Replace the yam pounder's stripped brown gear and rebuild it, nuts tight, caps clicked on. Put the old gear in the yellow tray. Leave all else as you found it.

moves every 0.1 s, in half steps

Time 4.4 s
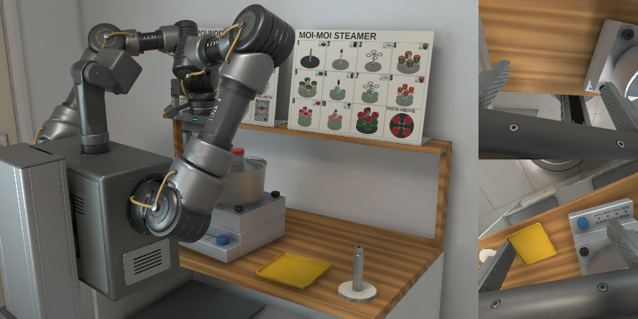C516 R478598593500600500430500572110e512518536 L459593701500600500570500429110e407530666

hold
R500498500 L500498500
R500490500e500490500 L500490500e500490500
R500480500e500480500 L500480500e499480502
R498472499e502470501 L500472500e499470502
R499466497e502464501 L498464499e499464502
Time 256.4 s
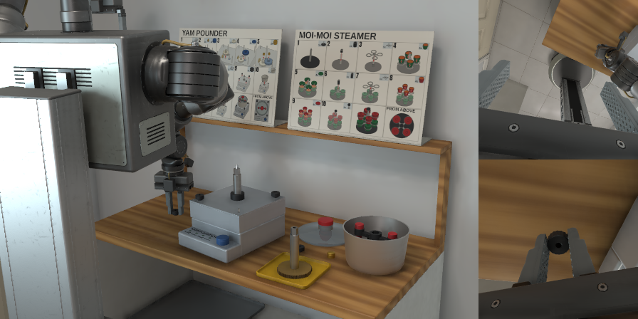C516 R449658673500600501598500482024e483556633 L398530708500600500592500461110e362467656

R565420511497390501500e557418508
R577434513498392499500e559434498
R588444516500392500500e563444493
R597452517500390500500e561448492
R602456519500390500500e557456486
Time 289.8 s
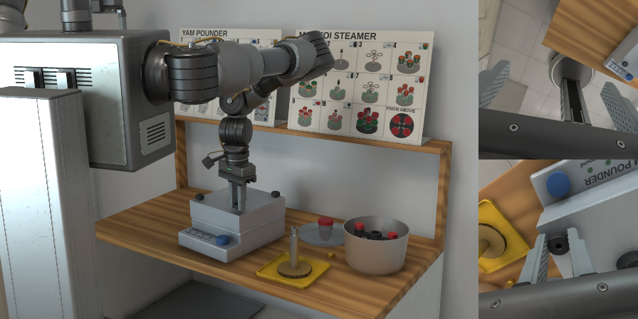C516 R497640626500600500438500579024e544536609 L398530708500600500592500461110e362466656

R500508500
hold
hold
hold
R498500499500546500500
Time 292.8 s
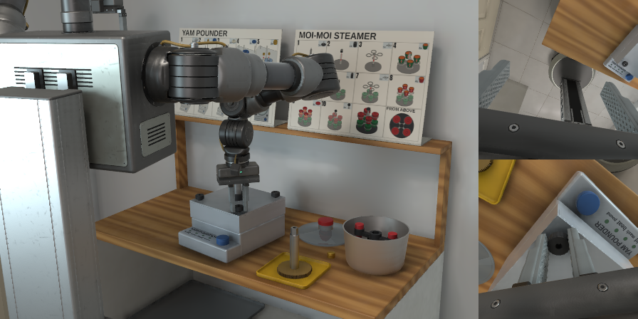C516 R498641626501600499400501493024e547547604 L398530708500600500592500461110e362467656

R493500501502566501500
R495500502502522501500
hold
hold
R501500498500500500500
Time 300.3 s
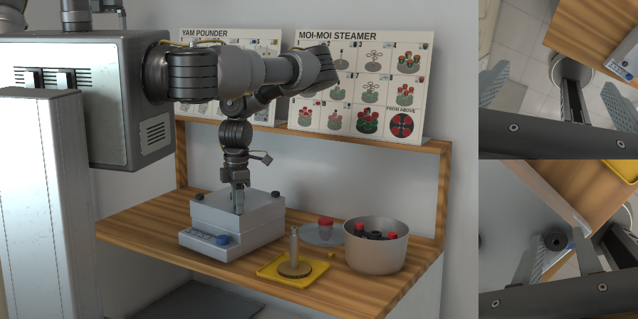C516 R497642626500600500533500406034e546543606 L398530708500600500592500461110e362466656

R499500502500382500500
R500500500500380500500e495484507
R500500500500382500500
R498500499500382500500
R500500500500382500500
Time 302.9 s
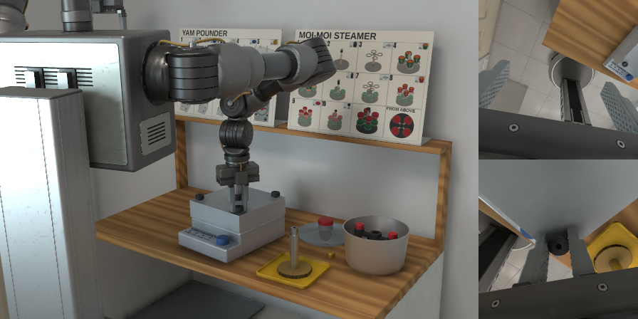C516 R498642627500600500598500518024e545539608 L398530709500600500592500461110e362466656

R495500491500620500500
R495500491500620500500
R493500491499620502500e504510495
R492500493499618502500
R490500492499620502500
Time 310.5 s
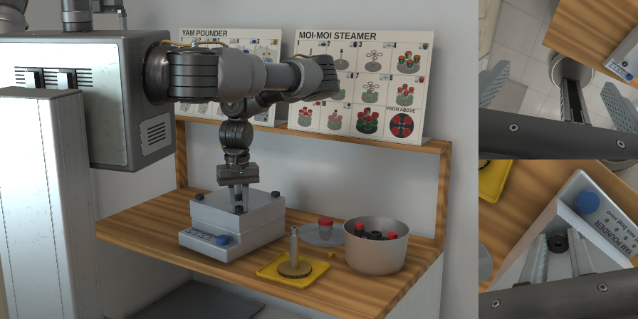C516 R498642626501600500402501482024e548548604 L398530708500600500592500461110e362467656

R498498499500500500500
hold
hold
hold
R500500500
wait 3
R500500500500500500523
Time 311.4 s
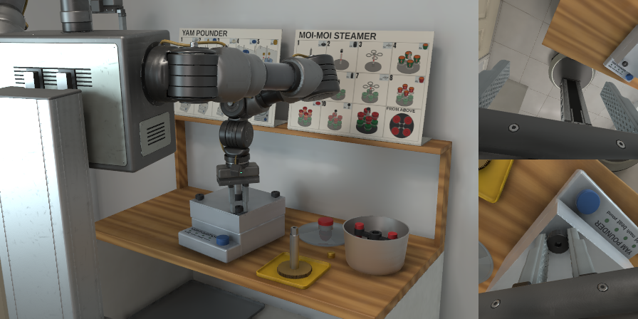C516 R498642626500600500402500482024e548548604 L398530708500600500592500461110e362467656

hold
hold
hold
hold
hold
R496486499500504500500e500480504
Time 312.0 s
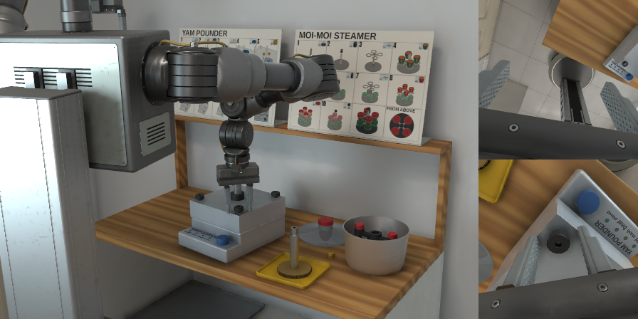C516 R498642626501600500402501482047e548548604 L398530708500600500592500461110e362467656

R495472496500504500529e496458511
R497462497500496500500e500456506
R498458499499486502500e505464498
R507454499499462502500e509460493
R519458497500438500500
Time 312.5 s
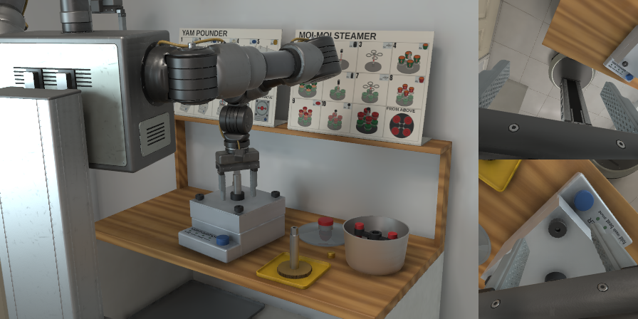C516 R498632626500600500405500470075e548538604 L398530708500600500592500461110e362467656

R545476490500416500500
R569496482500404500500
R585508480500400500500
R592514479500398500500e545496430
R592516479500396500500e541494430
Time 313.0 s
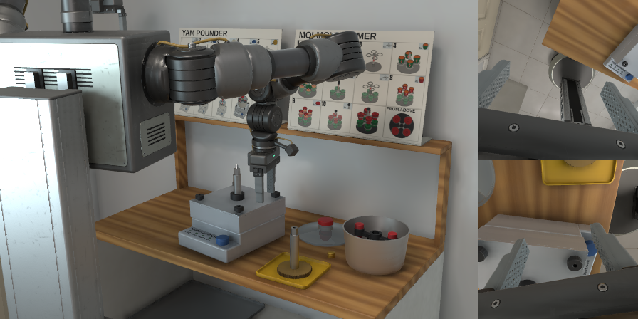C516 R519631621500600500471500404076e559534589 L398530708500600500592500461110e362467656

R592516481501396498500e539496429
R592516481501396498500e534498432
R590516480500396500500e527498438
R592516479500396500500e520500444
R592516479501398498500e519496447
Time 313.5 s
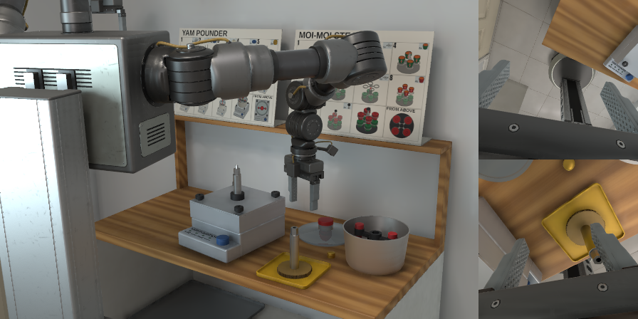C516 R544636616500600500562500422076e568534572 L398530708500600500592500461110e362467656

R590516480500398500500e517496453
R592516481500396500500e510498463
R588516479500398500500e510506465
R587514481503400499500e510508463
R588514479503400499500e507506471
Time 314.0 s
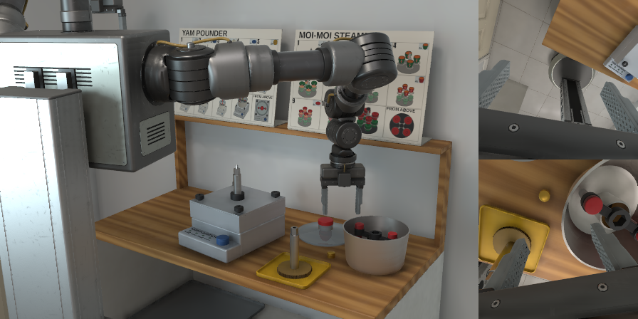C516 R568640610500600500600500506076e571534561 L398530708500600500592500461110e362466656

R588516479500400500500e505516483
R583514481500408500500e502524484
R571512485501420498500e503524488
R549508490501442498500e502518494
R531506493501464498500
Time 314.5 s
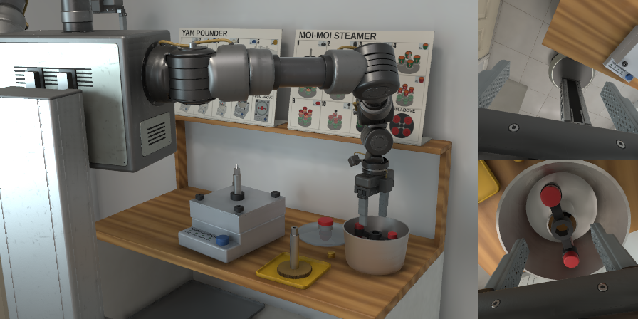C516 R587643606500600500572500570076e571539558 L398530708500600500592500461110e362467656

R514504497500482500500
R503500499500494500500
hold
hold
R501512503500502500500
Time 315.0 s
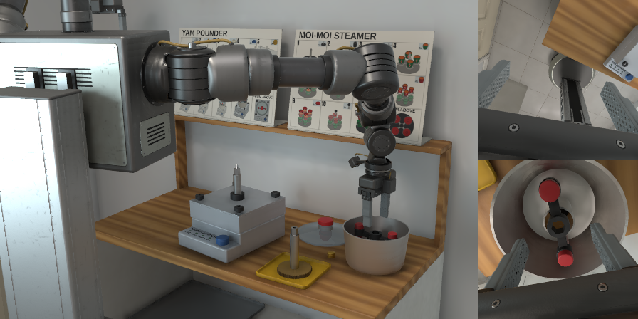C516 R588644606500600500568500573076e571539558 L398530708500600500592500461110e362467656

R501526503500504500500
R499544502500504500500
R500560500
R500566500
R500562500
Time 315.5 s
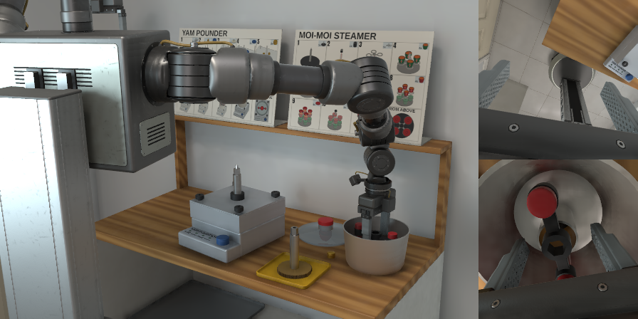C516 R588658606499600500570501572076e570547562 L398530708500600500592500461110e362467656

R500548500
R500530500501500498460
R497512501501500498460
R498504499500500500460
R500500500500500500460
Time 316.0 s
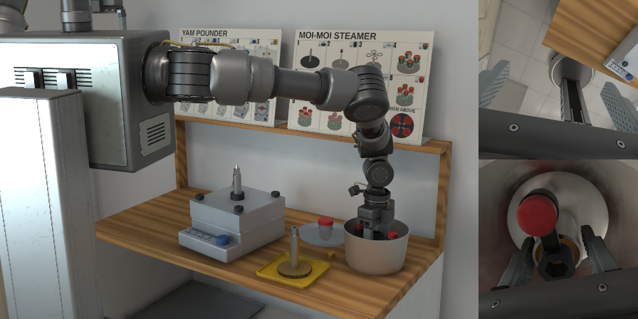C516 R588664606500600500570500572050e568552565 L398530708500600500592500461110e362467656

R500500500500500500460
R500498500500500500490
R500498500500500500490
R500498500500500500490
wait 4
R497492501
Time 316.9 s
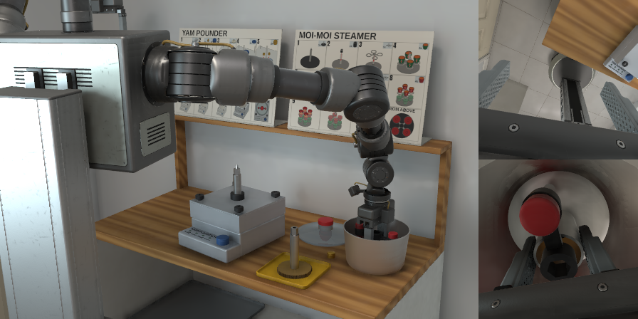C516 R588664606500600500570500572050e568552565 L398530708500600500592500461110e362467656

R491482505
R481464510
R471450514
R456434523
R443428529
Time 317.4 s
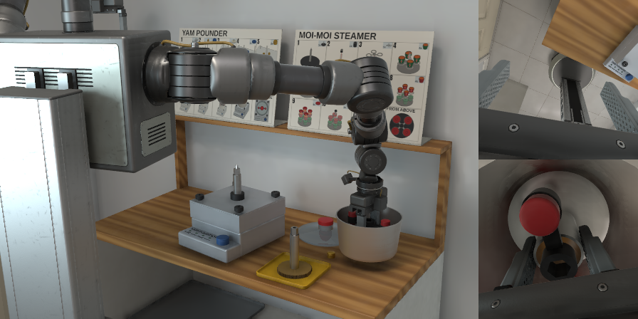C516 R582654610500600500570500572050e570546563 L398530708500600500592500461110e362467656

R435430534500498500500
R429436537
R426438539
R426438539
R426438539e490466535
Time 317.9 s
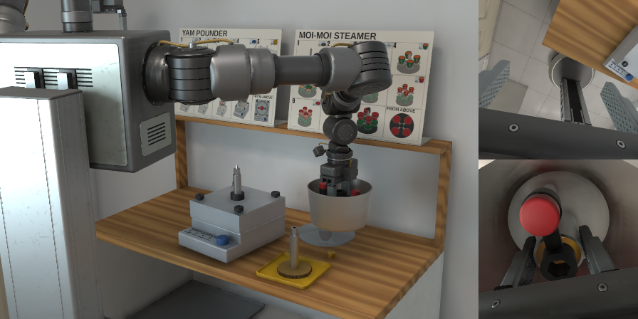C516 R563637619500600500569500572050e569537567 L398530708500600500592500461110e362467656

R427440538500498500500e486466540
R427440538e482468545
R426438539e483468543
R426438539499498502500e480468546
R427440538e473456552
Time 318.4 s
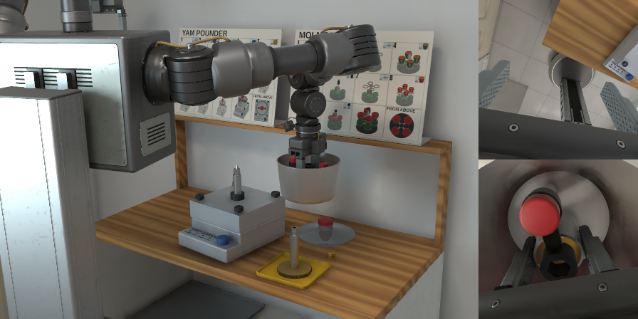C516 R546623629500600500569500573050e565529578 L398530708500600500592500461110e362467656

R427438538e469446552
R426438539e464446552
R426442539500498500500e458440552
R424446541e450442555
R421452542
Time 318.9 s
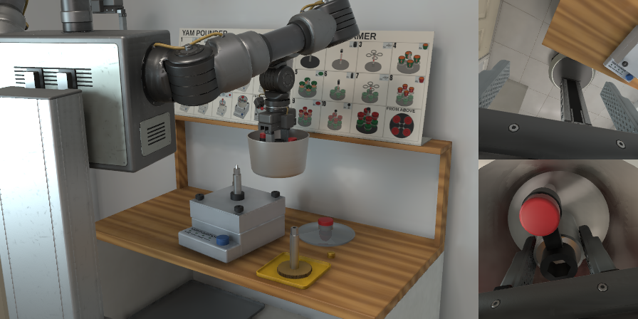C516 R524606641500600500568500574050e554514593 L398530708500600500592500461110e362467656

R418462543
R416472544502498501500
R418482543
R429494537500498500500
R443504529
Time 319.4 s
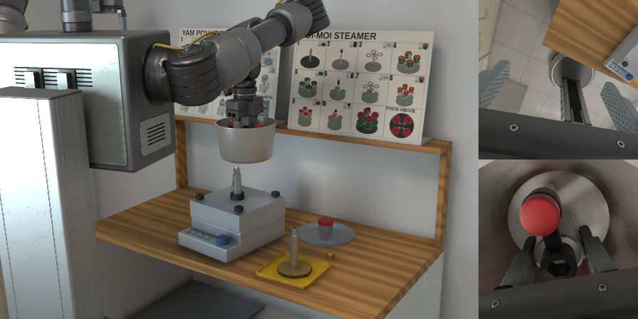C516 R502600652500600500567500574050e539510608 L398530708500600500592500461110e362467656

R463510518
R482510508
R495504502
hold
hold
